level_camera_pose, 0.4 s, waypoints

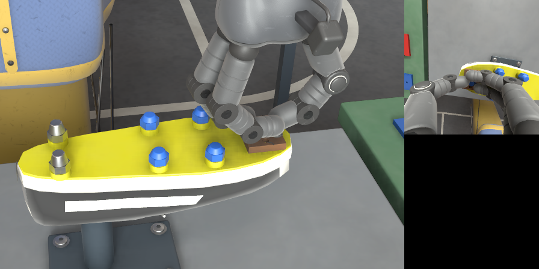R 76 391 515, 0 100 0, -95 0 -32, 0, tips 0 -16 159, 15 -2 155, -15 15 161. Camera 568, 2 61 79, 100 -4 0
R519598379500600500405500468000t500500500i500500500m500500500

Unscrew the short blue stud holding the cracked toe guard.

R519598379500600500445500416000t500519488i500496497m500479488
